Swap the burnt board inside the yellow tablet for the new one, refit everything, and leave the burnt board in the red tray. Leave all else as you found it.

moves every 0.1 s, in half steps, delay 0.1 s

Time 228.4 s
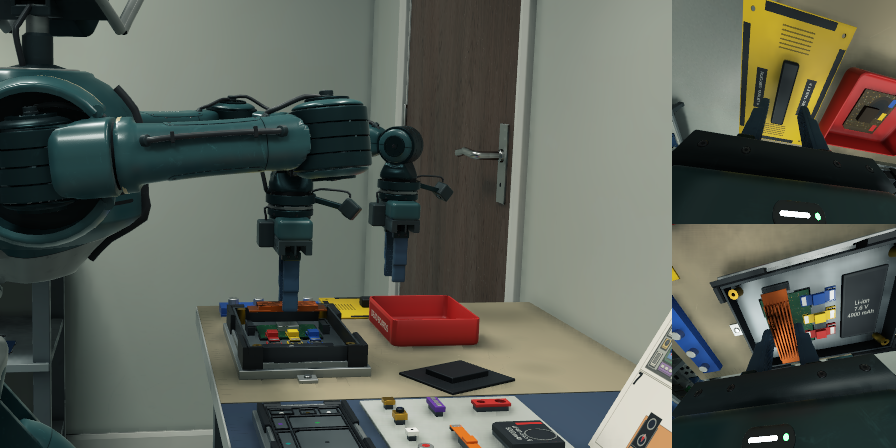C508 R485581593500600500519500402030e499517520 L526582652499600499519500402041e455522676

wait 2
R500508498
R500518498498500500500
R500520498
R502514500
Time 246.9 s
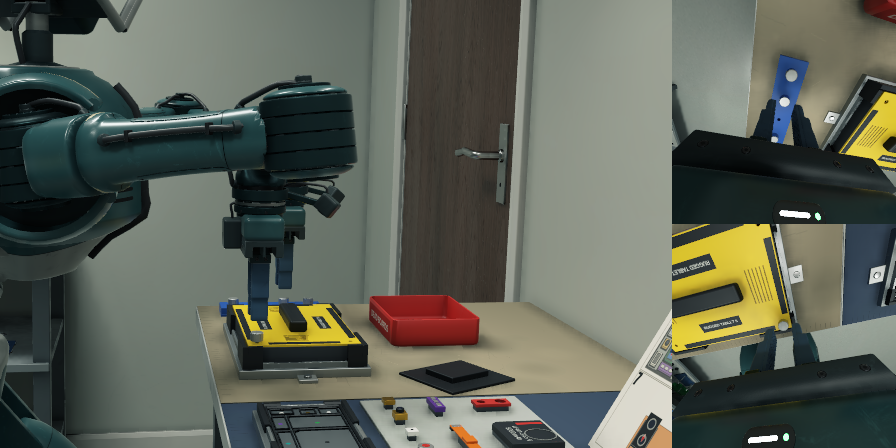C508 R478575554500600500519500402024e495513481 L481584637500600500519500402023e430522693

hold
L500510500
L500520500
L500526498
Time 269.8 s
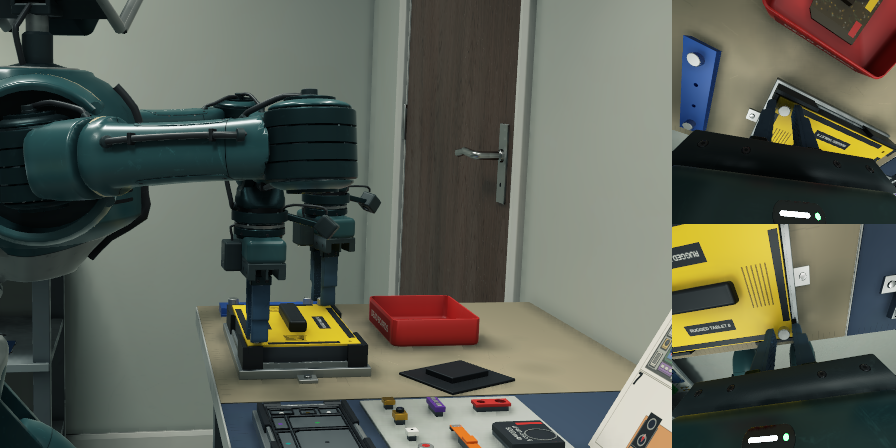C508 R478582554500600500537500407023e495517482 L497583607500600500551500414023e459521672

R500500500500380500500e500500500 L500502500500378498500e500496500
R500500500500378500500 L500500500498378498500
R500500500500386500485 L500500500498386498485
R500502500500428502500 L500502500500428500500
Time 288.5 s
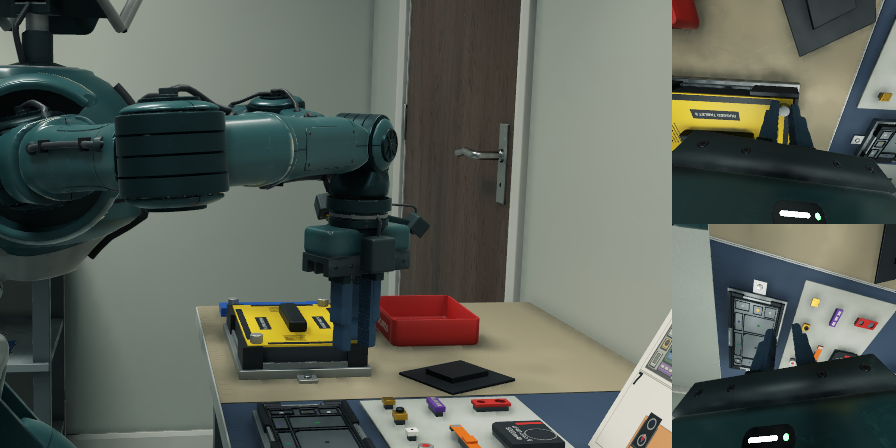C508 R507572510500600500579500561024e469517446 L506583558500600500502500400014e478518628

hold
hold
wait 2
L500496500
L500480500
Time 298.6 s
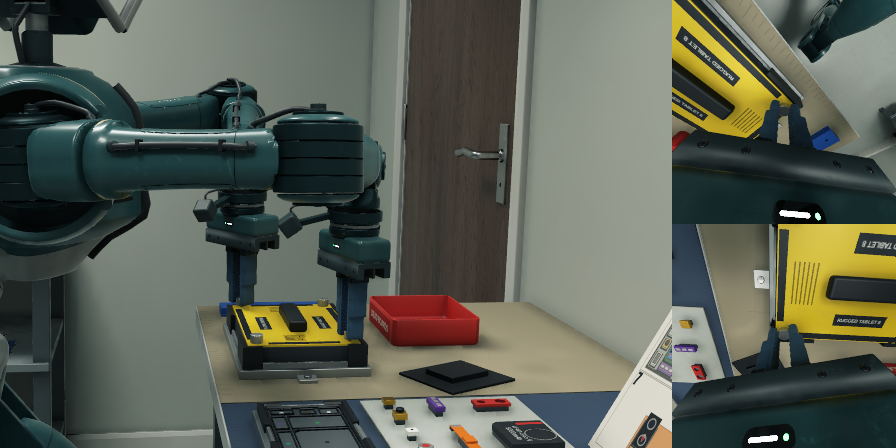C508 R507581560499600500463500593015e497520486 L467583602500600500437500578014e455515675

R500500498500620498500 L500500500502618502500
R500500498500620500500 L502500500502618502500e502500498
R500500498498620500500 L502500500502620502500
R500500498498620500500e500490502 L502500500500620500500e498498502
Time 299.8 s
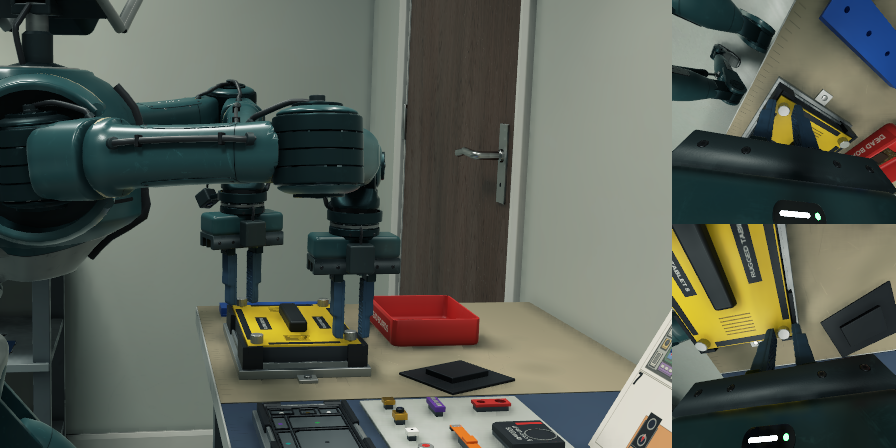C508 R507581560500600500596500528023e497518486 L467583602500600500583500556023e455516676

R500500500500380502500 L500498500500382498500
R500502500500378502500 L500500500500380498500e500496500
R500500500500378500500 L500500500498382498500
R500500500500378500500 L500500500498382498500
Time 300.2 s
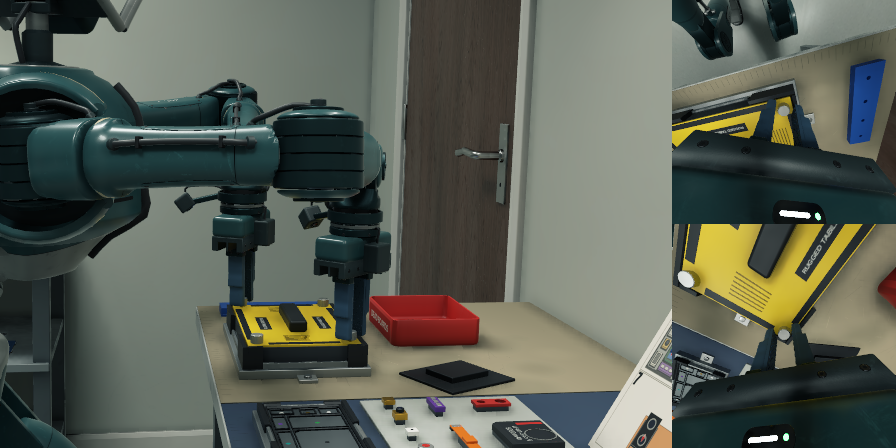C508 R507582560500600500545500589023e497519486 L467583602500600500518500598023e455515675

R500500500500378500500e500496500 L500500500500380500500e502498496
R500500500500378500500 L500500500500382500500
R500498500502378500500 L500500500500382498500
R500500500500380502500 L500500500498382498500e498498502
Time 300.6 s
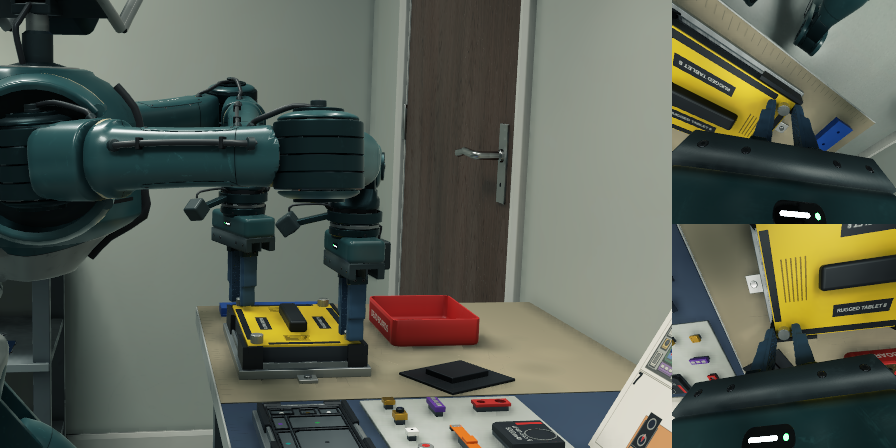C508 R507582560500600500460500592023e497519486 L467583602500600500438500578023e455514675

R500500500500380502500 L500500500498380498500
R500500500500378500500 L500500500500380500500
R500500500502378500500 L500500500500382500500e502498496
R500500500500378500500 L500500500498382498500
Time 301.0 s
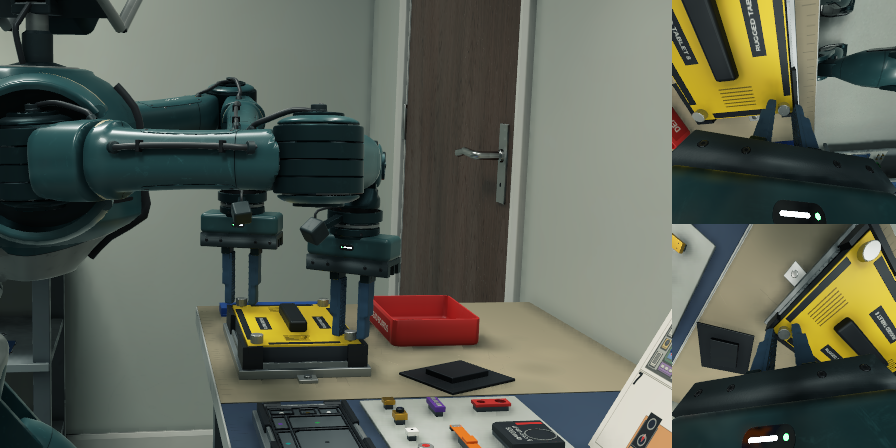C508 R507581560500600500404500529023e497520486 L467583602500600500400500504023e455515675

R500500500500378500500 L500500500498382498500
R500500500500378502500 L500500500500380500500e502496496
R500500500500378502500 L500500500500380500500
R500500500500378500500e500498500 L500500500500382498500
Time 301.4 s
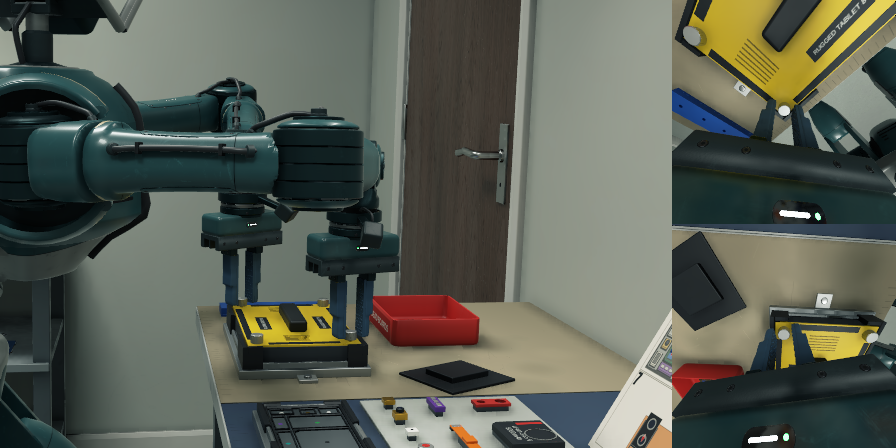C508 R507581560500600500417500445023e497521486 L467583602500600500431500428023e455514675

R498500500500378500500 L500500500498382498500
R500500500500378500500 L500500500498382498500e498494500
R500500500500378502500 L500500500500380500500
R500500500500378502500 L500500500500382500500
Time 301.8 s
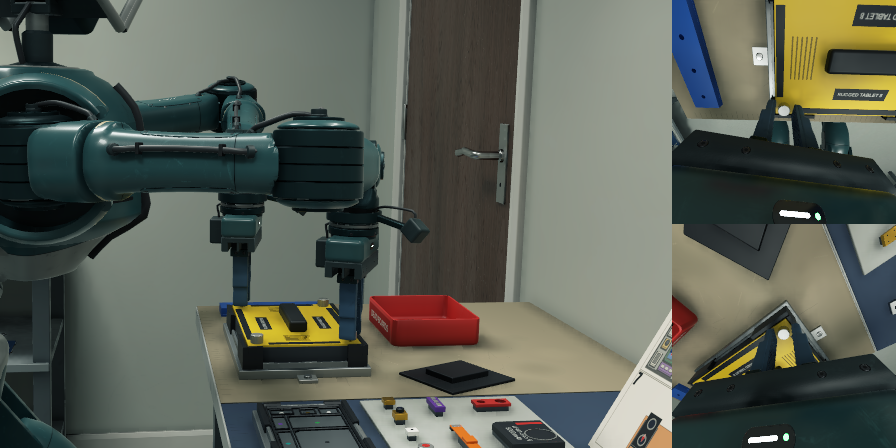C508 R507582560500600500489500401023e497521486 L467583602500600500509500400023e455514675

R500500500500380500500e500496500 L500500500498382498500
R500500500500380500500 L500500500498382498500
R500500500500378500500 L500500500500380498500e502494496
R500500500500404502486 L500500500500406500485
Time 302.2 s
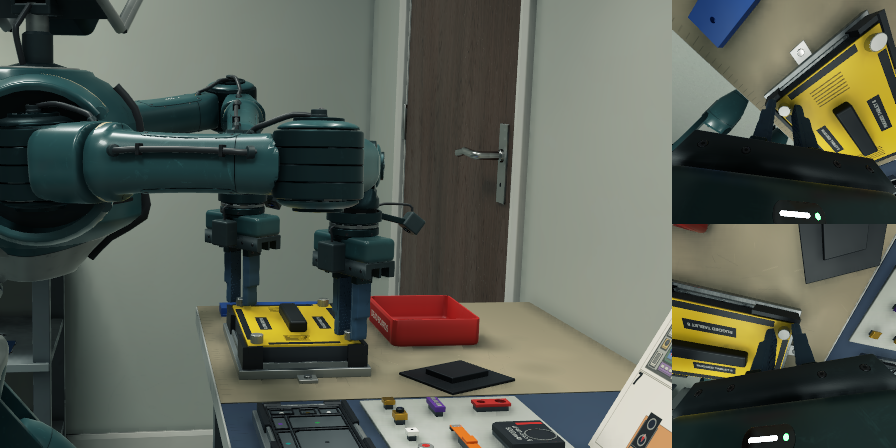C508 R507581560500600500569500428023e497521486 L467583602500600500581500441023e455514675

R500500500500450500500 L500500500500452500500
hold
hold
hold
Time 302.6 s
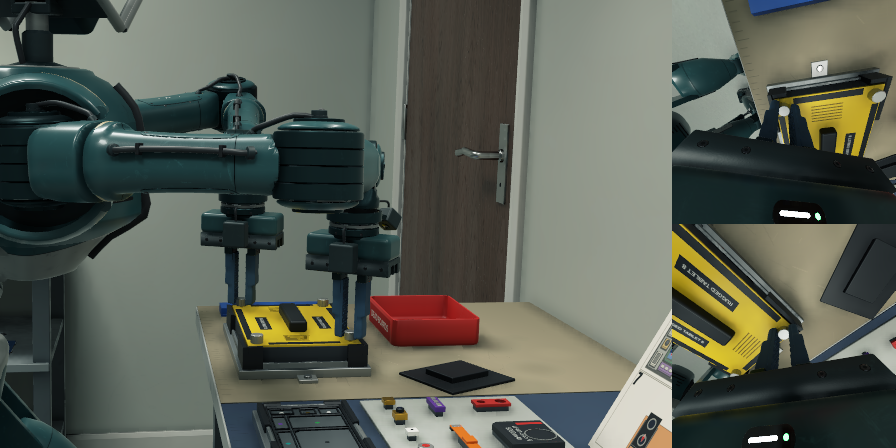C508 R507581560500600500593500464015e497522486 L467583602500600500598500480015e455513675

hold
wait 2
R500500500500548500500 L500500500500548500500
R500500500500598500500 L500500500500596500500
R500500500500620500500 L500500500500620502500e500502498
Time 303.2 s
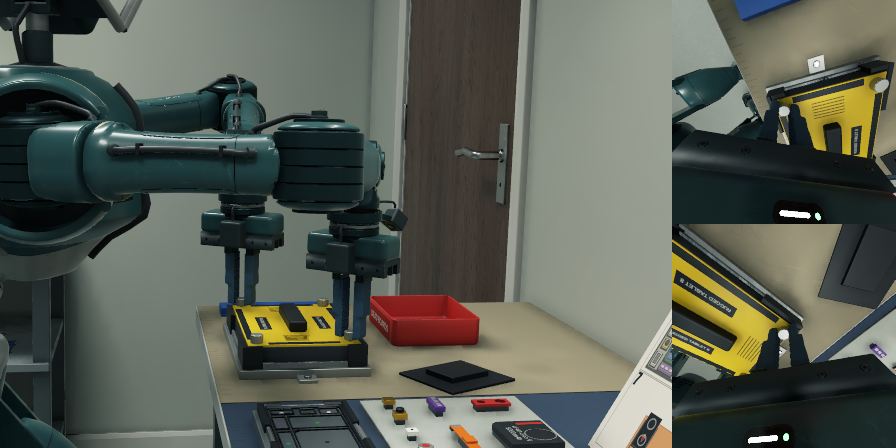C508 R507581560500600500583500444014e497522486 L467583602500600500591500459014e455513675

R500500500500622500500 L500500500500622502500
R500500500500622498500e500492502 L500500500502622502500
R500500500500622498500 L500500500502622502500
R500500500500622500500 L500500500502622502500e502496496
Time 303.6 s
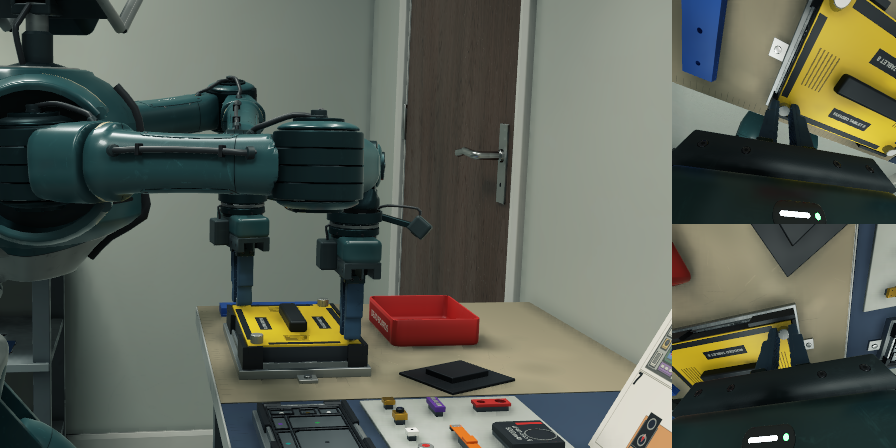C508 R507582560500600500510500401014e497521486 L467583602500600500527500404014e455514675

R502500500500622500500 L500500500502622502500
R502500500498622500500 L500500500502622502500
R502500500498620500500 L500500500502620502500
R500500498498622500500 L500500502502620502500e500498502
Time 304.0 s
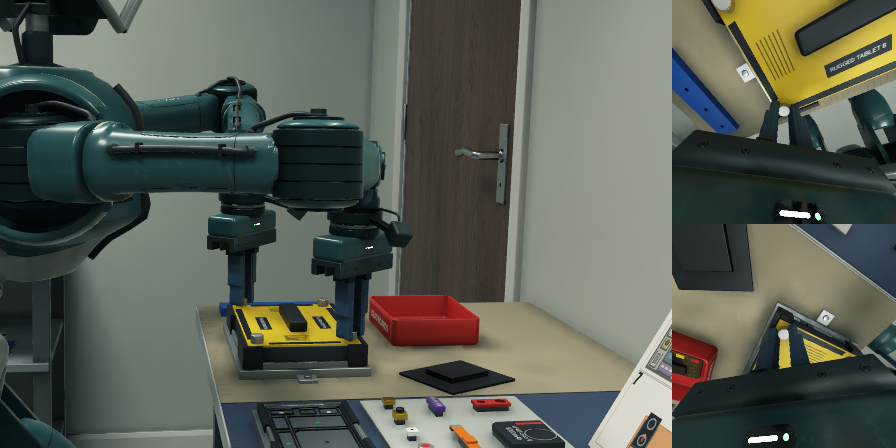C508 R507582560500600500430500428014e497521486 L467583602500600500443500418014e455514675

R500500498498622500500 L500500502500622500500
R500500498498622500500e500494500 L500500502500622500500
R500500498498622500500 L500500502502622502500
R500500498498622500500 L500500502502622502500
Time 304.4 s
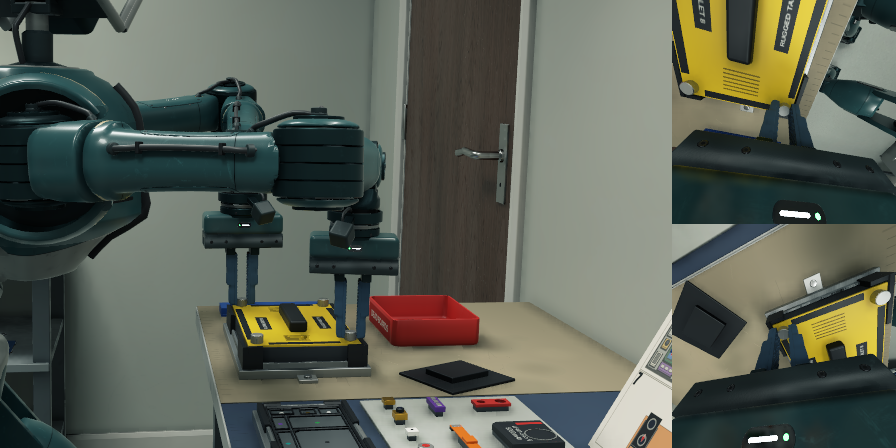C508 R507582560500600501400500508014e497521486 L467583602500600499400500490014e455515676

R500500498498622500500e500492500 L500500502502622502500e500496498
R500500498498622500500 L500500502502622500500
R500500498498622500500 L500500502502622500500
R500500498498620500500 L500500500502622502500
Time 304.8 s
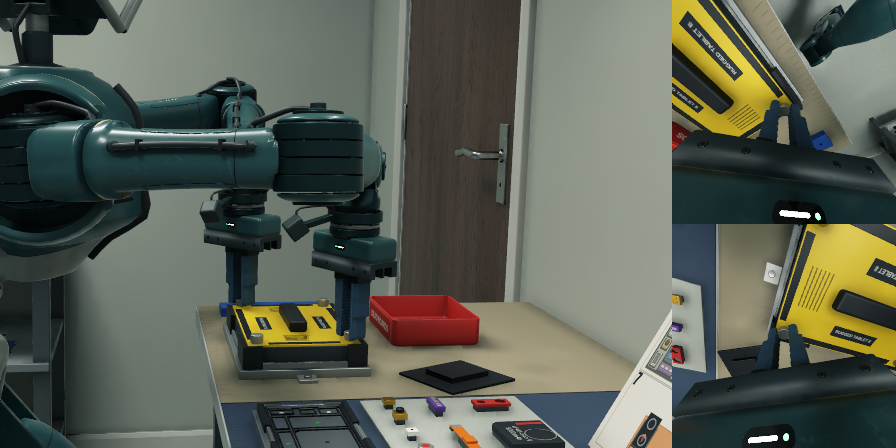C508 R507582560500600500442499582014e497520486 L467583602500600500429500570014e455514675

R500500498498620498500 L500500500502622502500e502498498
R500500500498622498500 L500500500502622502500
R500500500498622500500e500492500 L500500500502622500500
R500500500500622500500 L500500500500622500500
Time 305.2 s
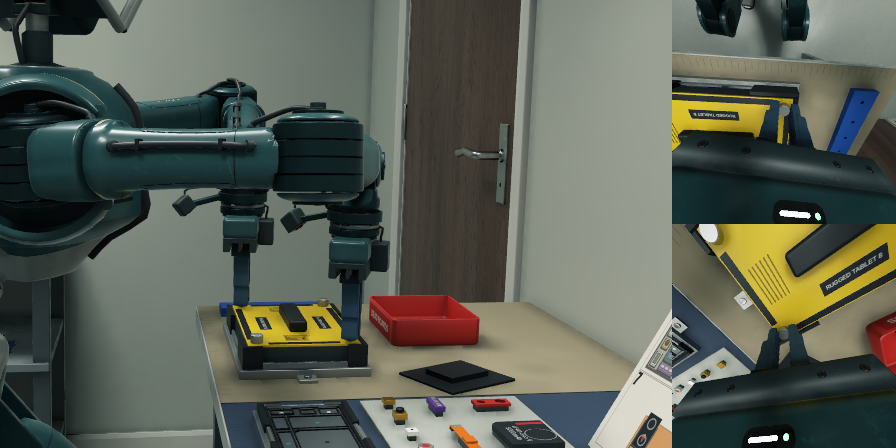C508 R507582560500600500525500597014e497520486 L467583602500600500509500600014e455515675

R500500500500622500500 L500500500500620502500e500500498
R500500500498622500500 L500500500502620502500
R500500500498614500510 L500500500502614502510
R500500500500574500509 L500500500500574500508
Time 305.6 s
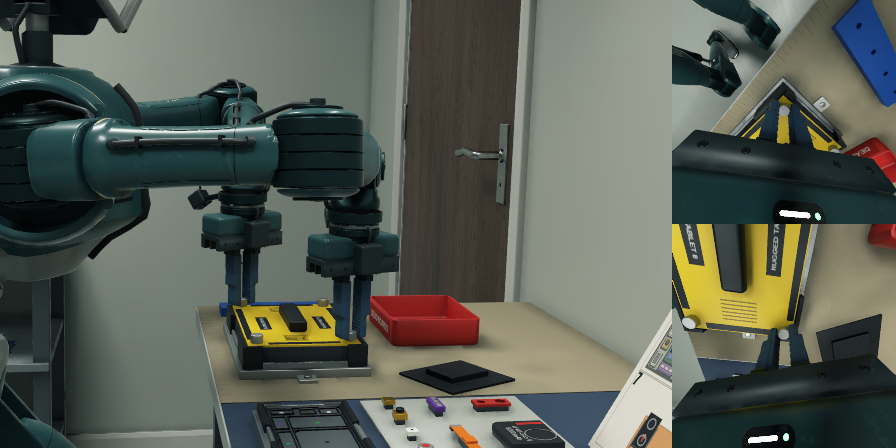C508 R507582560500600500590500543014e497519486 L467583602500600500581500558015e455515675

L500500500500530500500
hold
R500500500500492500500 L500500500500492500500
R500500500500452500500e500494502 L500500500500450500500e500492500
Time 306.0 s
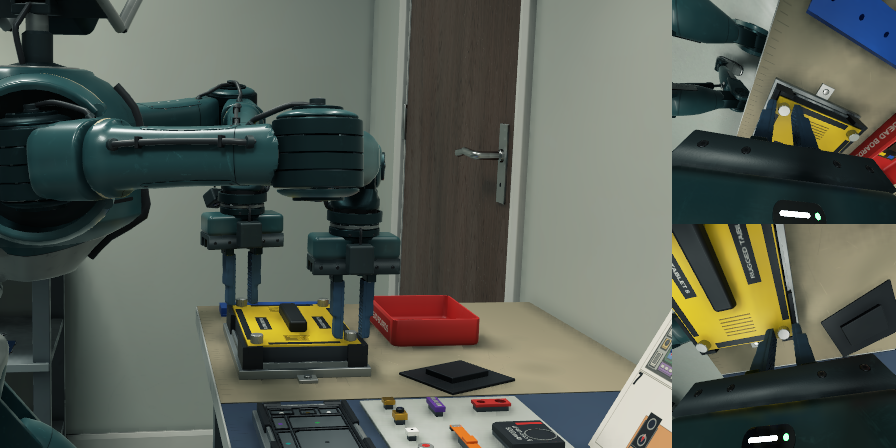C508 R507582560500600500597500522023e497519486 L467583602500600500592500538022e455516676

R500500500500406500500 L500500500500406500500
R500500500500382500500 L500500500500384498500
R500502500500378500500 L500500500498378498500e498496500
R500500500500378500500 L500500500498378498500
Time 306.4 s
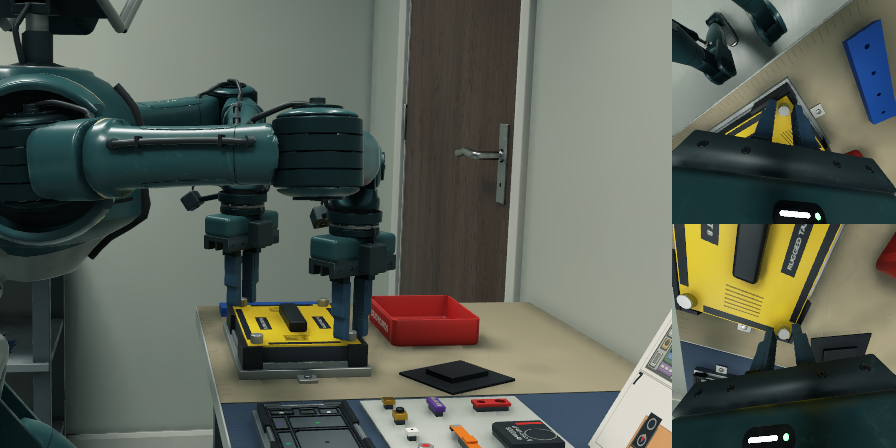C508 R507582560500600500563500577023e497519486 L467583602500600500550500587022e455515675

R500500500500378500500 L500500500500378498500
R500500500500380500500 L500500500500378500500
R500500500500380500500 L500500500498378500500e498498502
R500500500500378500500 L500500500498378498500
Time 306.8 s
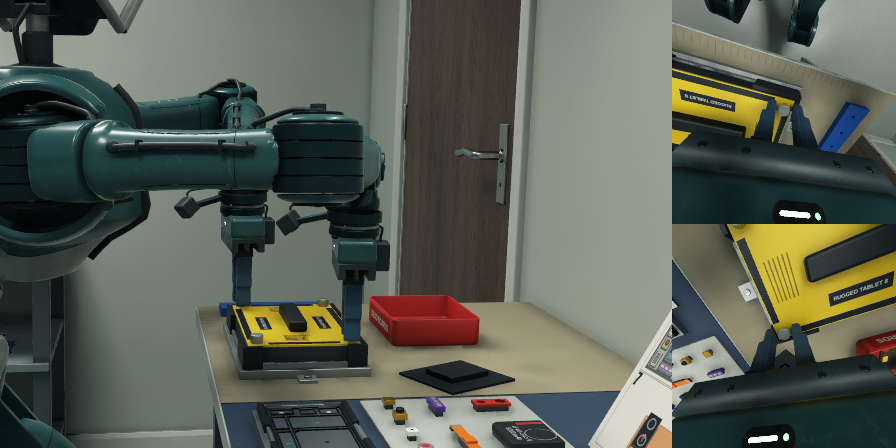C508 R507582560500600500482500598023e497520486 L467583602500600500465500594022e455515675

R500500500500378502500e500496500 L500500500500378498500
R500500500500378502500 L500500500500378500500
R500500500500378500500 L500500500500380500500
R500500500500378500500 L500500500500380498500e502496496
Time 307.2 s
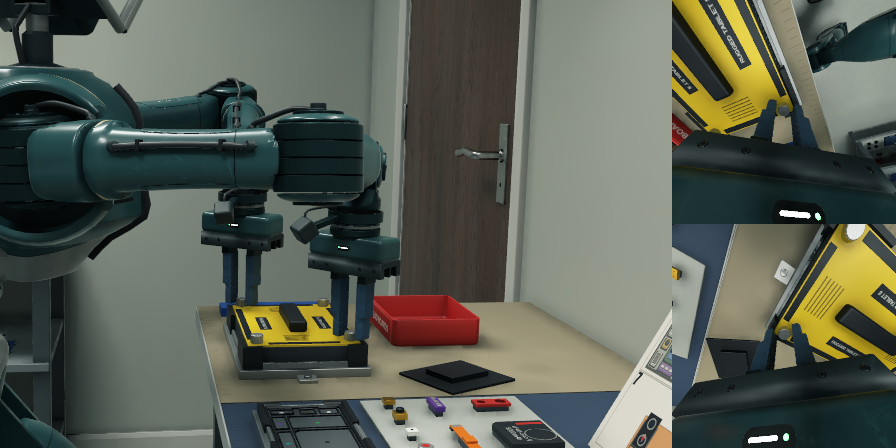C508 R507582560500600500413500549023e497520486 L467583602500600500406500533022e455515675

R500500500500378500500 L500500500500378498500
R500500500500378500500 L500500500498378498500
R498500500500378500500 L500500500498378500500e498496502
R500500500500380502500 L500500500498378500500
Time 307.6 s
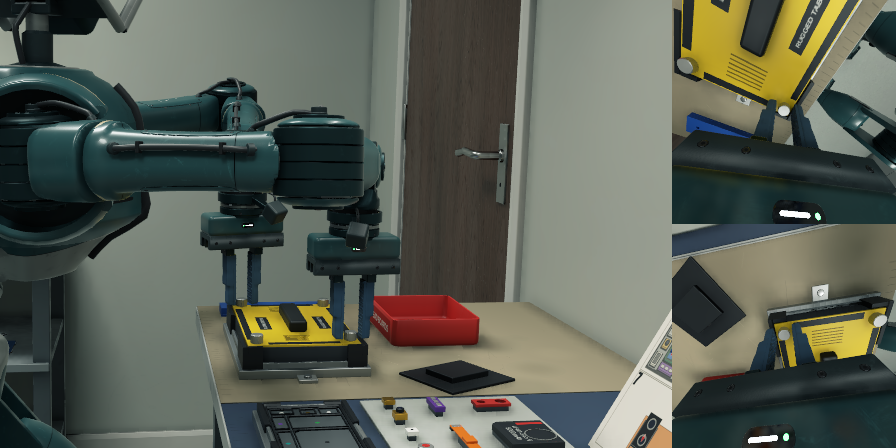C508 R507582560500600500407500464023e497521486 L467583602500600500414500449022e455515675

R500500500500380502500 L500500500500378498500
R500500500500378502500e500498500 L500500500500378498500
R500500500502378500500 L500500500500378500500
R500500500502378500500 L500500500498378500500e498494502
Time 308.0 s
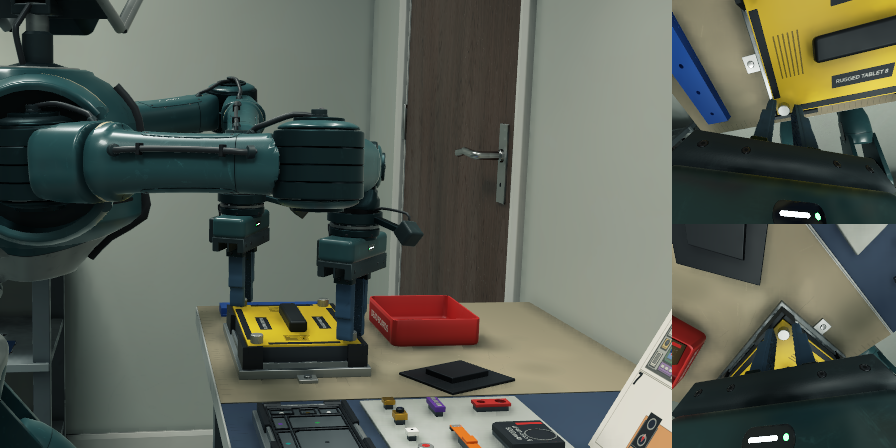C508 R507582560500600500468500405023e497521486 L467583602500600500484500401022e455514675

R500500500500378500500 L500500500498378498500
R500500500500378500500 L500500500500380498500
R500500500500378500500 L500500500500380498500
R500500500500378500500 L500500500500378500500e500496502
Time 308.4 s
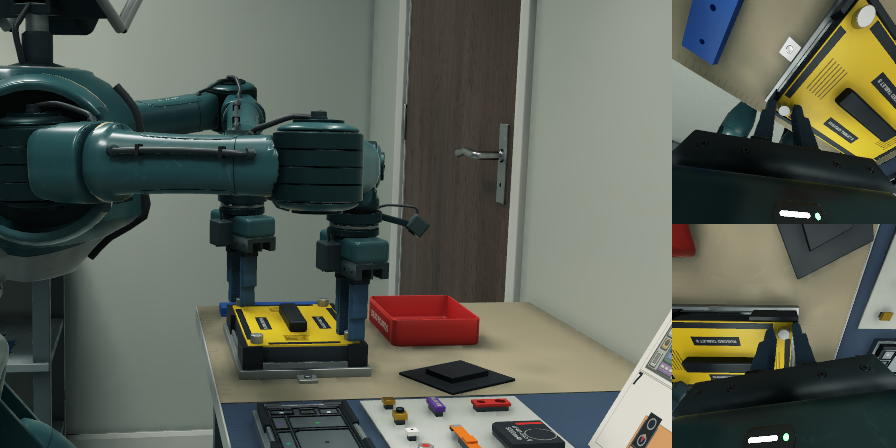C508 R507582560500600500552500415023e497522485 L467583602500600500566500424022e455514675

R500500500500386500485 L500500500498386498485
R500500500500428500500 L500500500498426498500
R500500500500472500500 L500500500
hold
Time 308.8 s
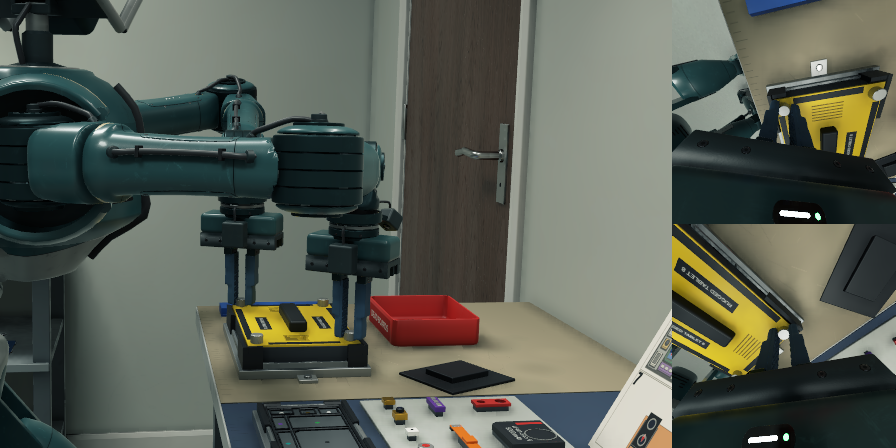C508 R507582560500600501593500463015e497522485 L467583602500600500598500480014e455513675

L500500500500500500500
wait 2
R500500500500548500500e500490502 L500500500500550502500
R500500500500598500500 L500500500502598502500
R500500500498620500500 L500500500502620500500e502496496
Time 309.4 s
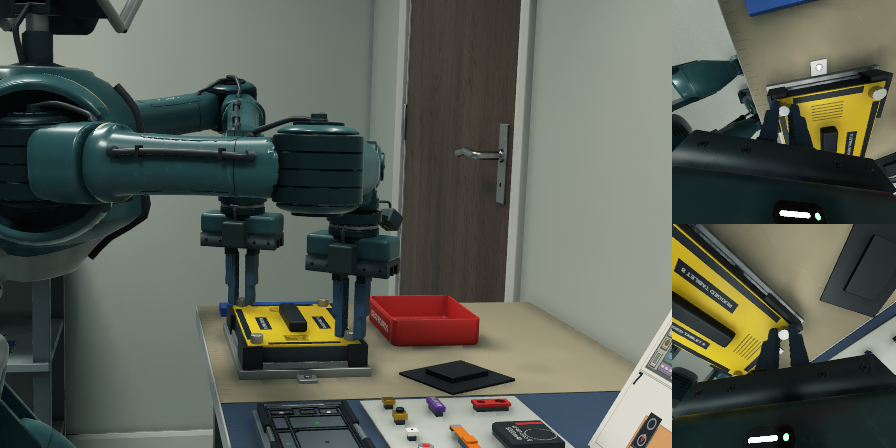C508 R507582560500600500588500453014e497522485 L467583602500600500595500468014e455514675

R500500500500620500500 L500500500502620500500
R500500500500622500500 L500500500502622502500
R502500500500622500500 L500500500502622502500
R502500500500622500500 L500500500502622502500e500498500
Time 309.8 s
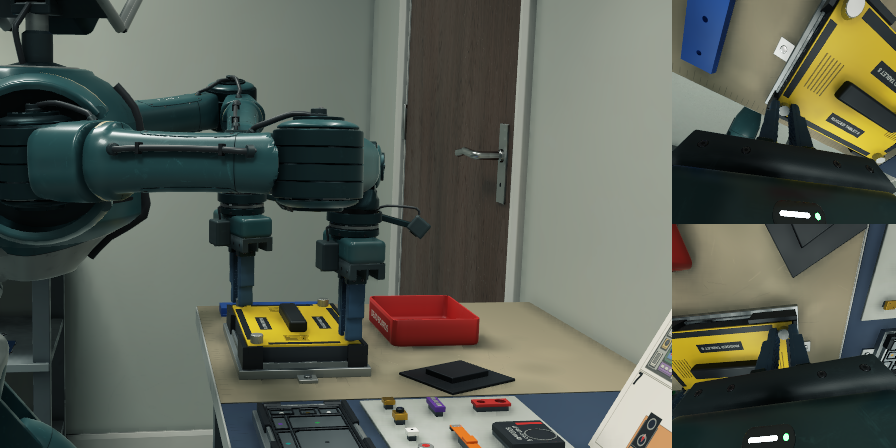C508 R507582560500600500521500402015e497521486 L467583602501600500537499407014e455514675

R500500500498622500500 L500500500502622502500
R500500500498622498500 L500500500504622502500
R500500498498622498500e502492502 L500500500502622502500e502498498
R500500498500622500500 L500500500502620500500
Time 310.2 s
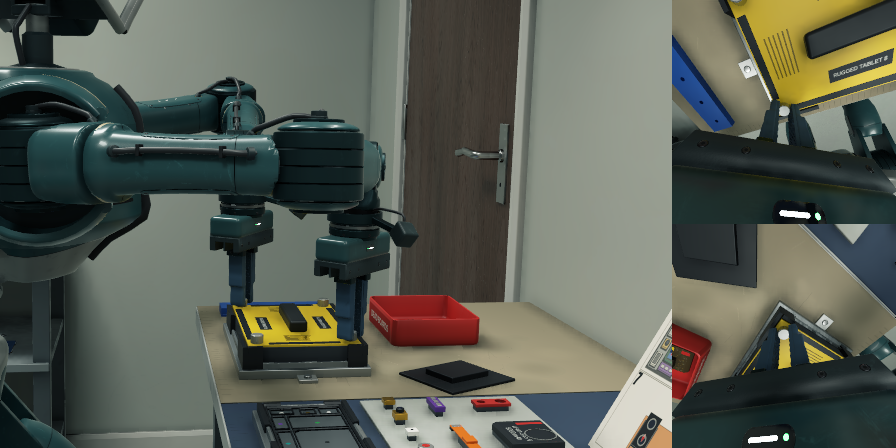C508 R507582560500600500439500421015e497522486 L467583602500600499453499412014e455514676

R500500498500622500500 L500500500502622500500
R500500498500622500500 L500500500502622500500
R500500498500622500500e500494500 L500500502502622500500e500498498
R500500498498622500500 L500500502502622500500
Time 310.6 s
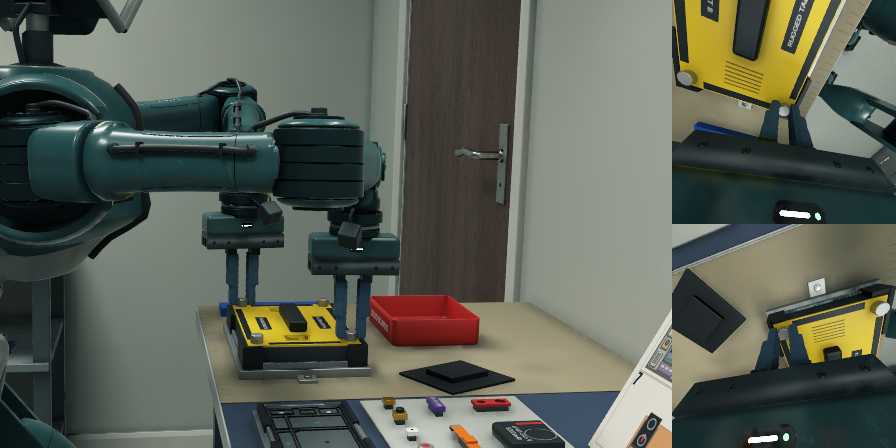C508 R507582560500600500400500496015e497521486 L467583602500600500402500480014e455515675

R500500498498622500500 L500500502502622500500
R500500498498622500500 L500500502502622502500e500496502
R500500498498622498500 L500500500502620502500
R500500498498622498500 L500500500502620500500
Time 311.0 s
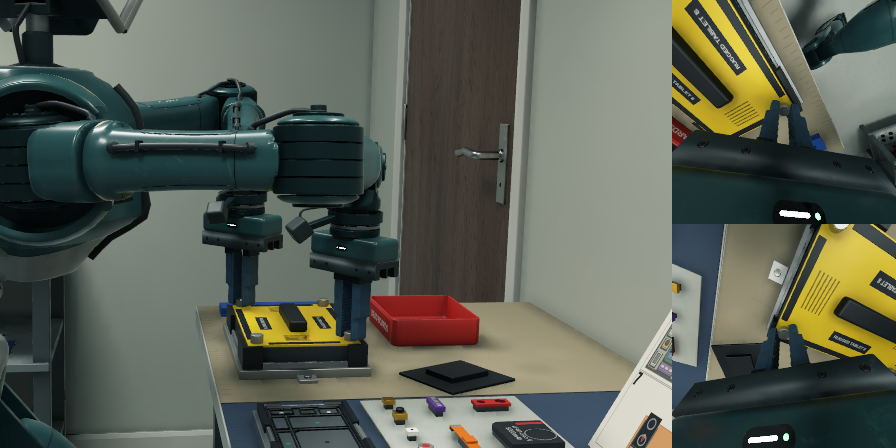C508 R507582560500600501434499575015e497520486 L467583602500600500422500562014e455515675

R500500498498622500500e500492502 L500500500502622502500
R498500500500620500500 L500500500502622502500
R500500500500620500500 L500500500502622502500e502498496
R500500500500622500500 L500500500502622500500
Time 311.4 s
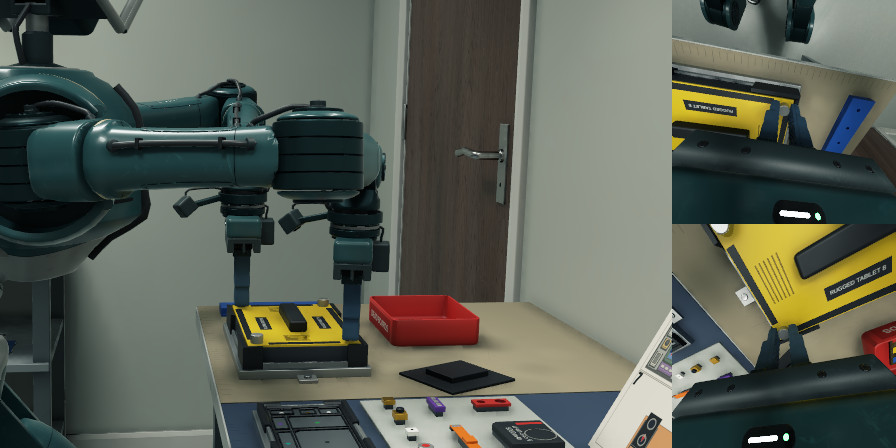C508 R507582560500600500515500599015e497519486 L467583602500600500497500600014e455515676

R500500500500622500500 L500500500502622500500
R500500500500622500500 L500500500502622500500e502500496
R500500500498614500510 L500500500502614502510
R500500500498574500508 L500500500502574500509
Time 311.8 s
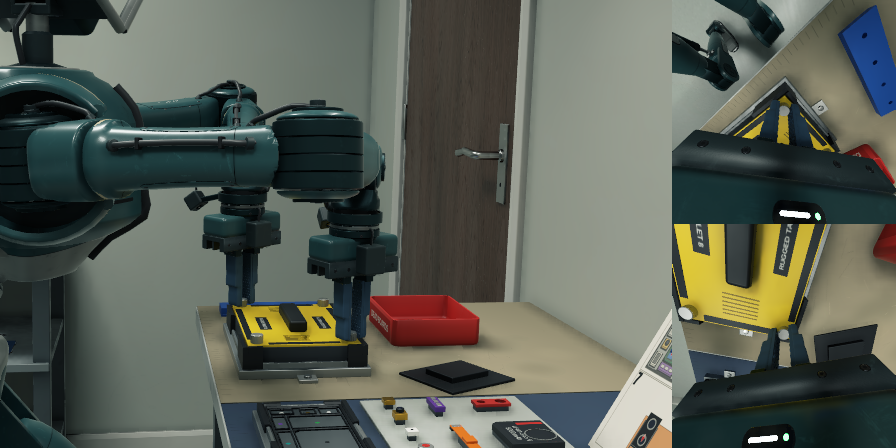C508 R507582560500600501585500552015e497519486 L467583602500600500575500566014e455515676

hold
L500500500500504500500
R500500500500492500500 L500500500500492500500
R500500500502452500500 L500500500500452500500
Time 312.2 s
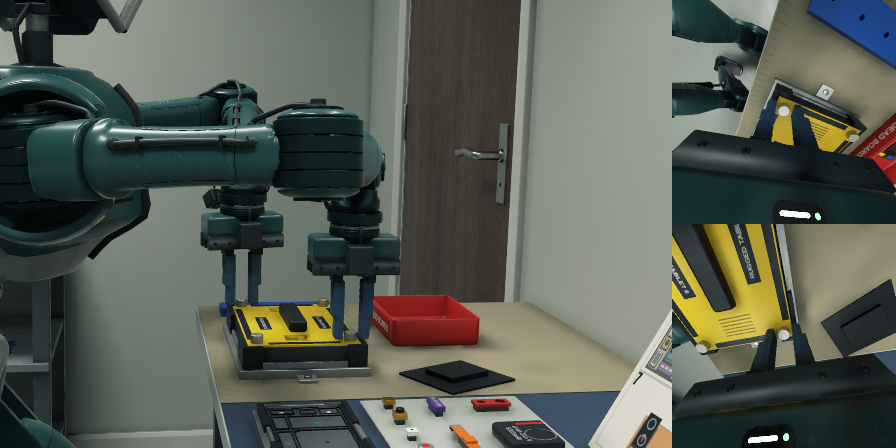C508 R507582560500600500598500522023e497519486 L467583602500600500592500538023e455515675

R500500500502406500500e500498498 L500500500500406500500e500494500
R500500500500382500500 L500500500498382498500
R500500500500378500500 L500500500500378498500
R500500500500380500500 L500500500500378498500e500496502
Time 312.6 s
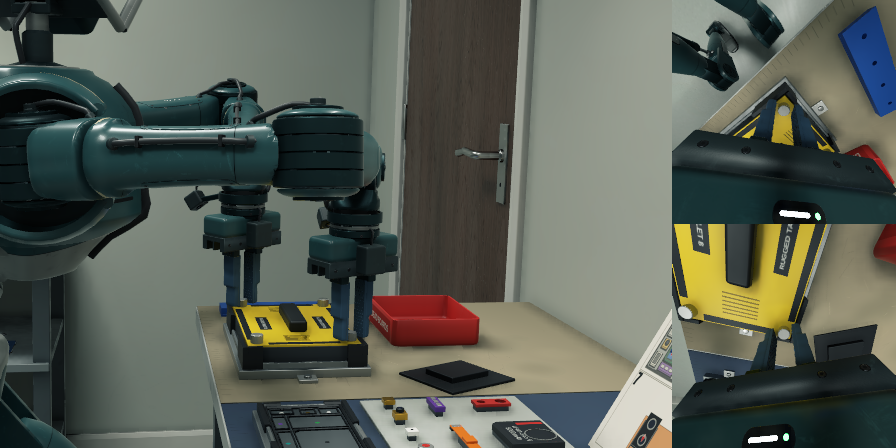C508 R507582560500600500571500570023e497519486 L467583602500600500559500581023e455515675

R500500500500380500500 L500500500500380498500
R500500500500378500500 L500500500498380498500
R500500500500378502500e500496500 L500500500498378500500
R500500500500378502500 L500500500498378500500
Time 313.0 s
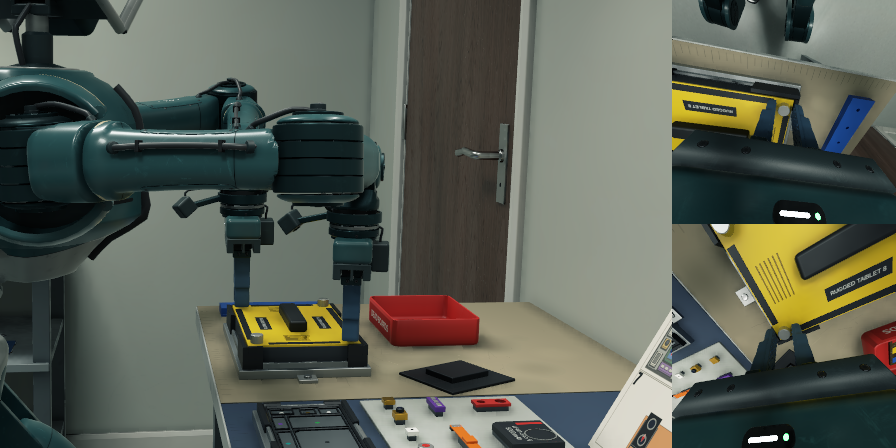C508 R507582560500600500492500600023e497520486 L467583602500600500476500597023e455515675

R500500500500378500500 L500500500500378498500e502494496
R500500500500378500500 L500500500500378498500
R500500500500378500500 L500500500500378498500
R500500500500378500500 L500500500498378500500e498498502
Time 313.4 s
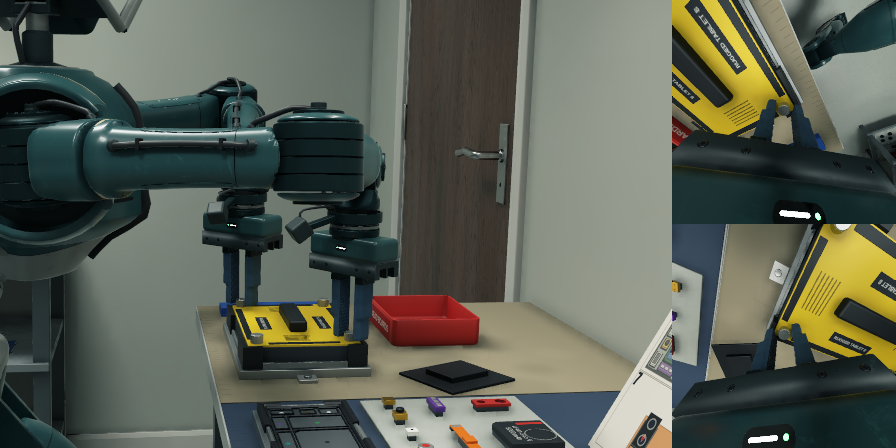C508 R507582560500600500418500558023e497520486 L467583602500600500410500543023e455514675

R498500500500380500500 L500500500498378500500
R500500500500380502500 L500500500500378500500
R500500500500378502500 L500500500500378498500
R500500500502378502500 L500500500500380498500e500492500
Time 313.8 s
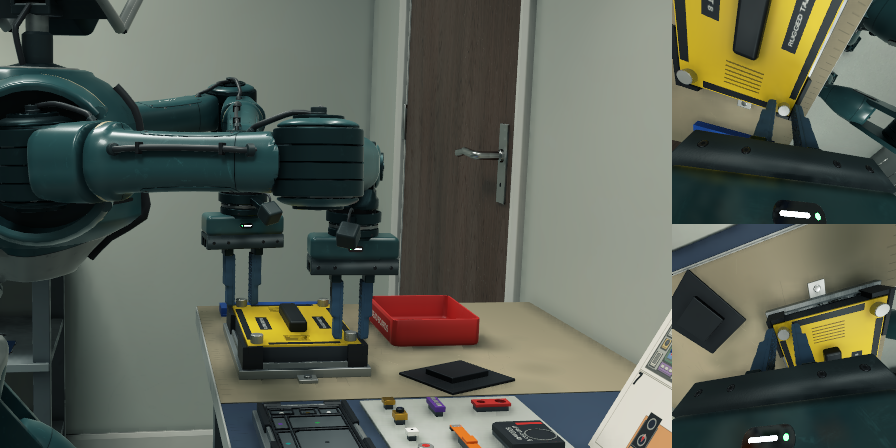C508 R507582560500600500403500475023e497521486 L467583602500600500409500458023e455515675

R500500500502378500500e498496496 L500500500498380498500
R500500500500378500500 L500500500498378500500
R500500500500378500500 L500500500498378500500
R500500500500378500500 L500500500500378500500
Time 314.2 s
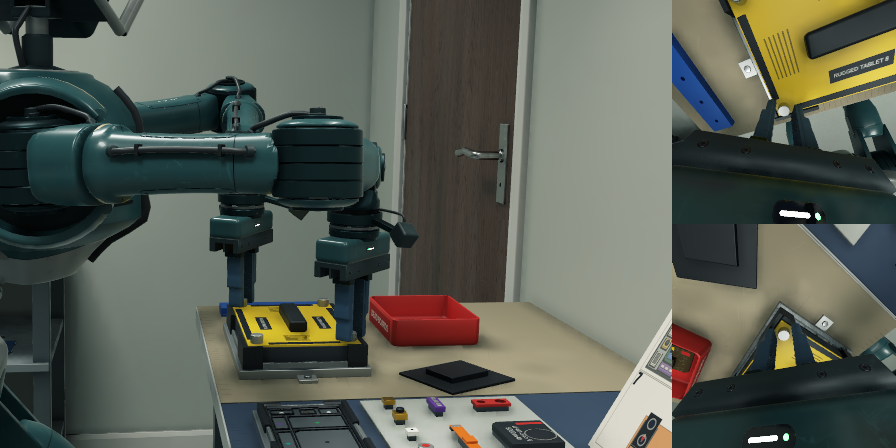C508 R507582560500600500458500409023e497521486 L467583602500600500473500404023e455514675

R500500500500378500500 L500500500500378498500e502492498
R500500500500378502500 L500500500500378498500
R500500500500378502500 L500500500500378498500
R500502500500378500500 L500502500498378500500
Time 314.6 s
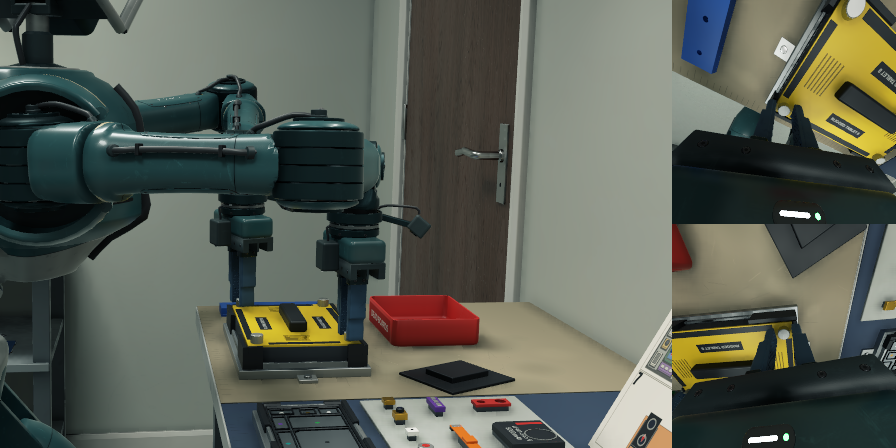C508 R507582560500600500542500409023e497521486 L467583602500600500557500418023e455513675

R500500500500386500486 L500500500498386498485e498496502
R500500500500428500500 L500500500500428498500
R500500500500472500500 L500498500500472500500
hold
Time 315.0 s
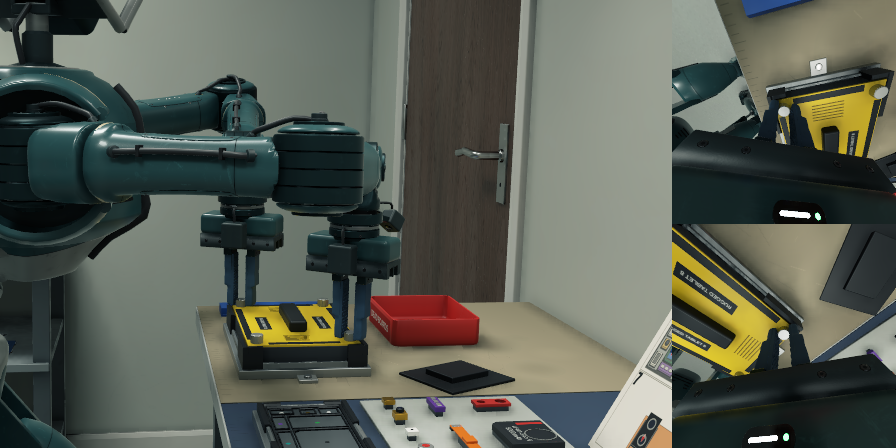C508 R507582560500600500592500462015e497522486 L467583602500600500598500478015e455513675

hold
hold
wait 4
R500500500500548500500 L500498500500548500500
R500500500500598500500e500492502 L500498500500598500500
